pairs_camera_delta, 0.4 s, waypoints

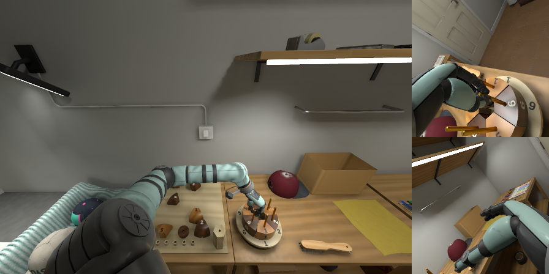R 426 433 159, -25 -45 86, 97 -19 18, 81, tips 13 -10 103, 18 89 104, 3 90 105. L 206 318 584, 4 86 51, -88 -22 43, 0, tips 14 -32 104, 18 -47 105, 4 -41 105. Base. Head 46 28. Camera 1538, -1 -88 -48

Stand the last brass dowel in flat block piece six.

R: position x=+0 y=+0 z=+0 thumb thumb_x=+0 thumb_y=+0 thumb_z=+0 index index_x=+0 index_y=+0 index_z=+0 | L: position x=+0 y=+0 z=+0 grip=+5 thumb thumb_x=+0 thumb_y=+4 thumb_z=+0 index index_x=+0 index_y=-4 index_z=+0 middle middle_x=+0 middle_y=-4 middle_z=+0 | base forward=+0 left=+0 turn_left=+0.0 | head pan=-0.1 tilt=+0.0
